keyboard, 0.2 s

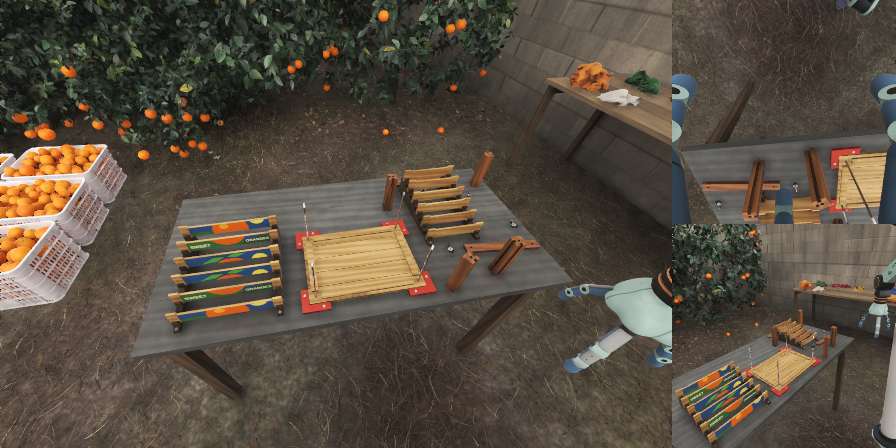R 457 469 170, 0 100 0, -89 0 45, 142, tips 0 -82 147, 71 41 147, -71 41 147. Base. Head 27 47. Camera 727, 0 73 68, 100 0 0

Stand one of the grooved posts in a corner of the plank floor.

B 20 -6 1.5
